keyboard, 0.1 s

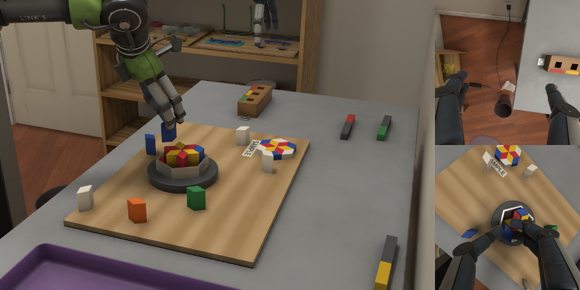R -87 374 896, 40 91 2, 49 -20 -85, 12, tips 0 -15 145, 12 13 146, -12 15 147. L 130 344 1429, 10 99 4, -34 7 -94, 126, tips 0 75 145, 12 -74 147, -12 -74 147. Camera 491, 0 43 90, 100 0 0

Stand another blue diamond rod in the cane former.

R> f2 q1 x3
